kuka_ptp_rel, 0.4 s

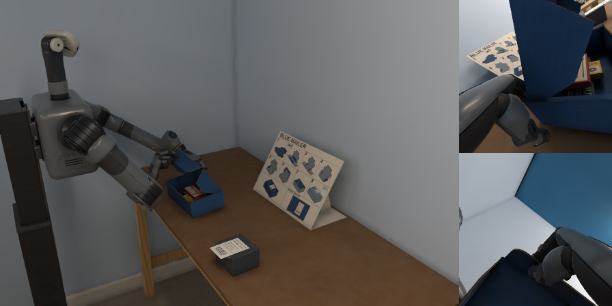R joints 38 10 -91 66 -88 -99 122, 486 103 1012, 100 4 3, -3 1 100, 0, tips 16 40 123, 24 53 126, 6 53 124, -13 42 57. L joints 38 54 -67 66 -36 30 95, 611 181 857, 10 -25 -96, -59 76 -26, 55, tips 16 -11 124, 27 -82 125, 6 -83 125, -13 -40 67. Torso joints 742. Base. Camera -121 -1599 1759, 42 82 -38, 89 -46 -2

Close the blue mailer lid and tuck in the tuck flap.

R: PTP_REL {A1 -1.97, A2 2.30, A3 1.23, A4 7.22, A5 5.05, A6 4.70, A7 -4.13}
R: GRIP(0.1)
R: SET_index({index_x -0.2, index_y -1.0, index_z -0.7})
R: SET_ring({ring_x -0.1, ring_y 1.0, ring_z -0.9})
L: PTP_REL {A1 0.05, A2 -0.15, A3 0.00, A4 -0.30, A5 0.08, A6 0.16, A7 -0.09}
L: GRIP(54.1)
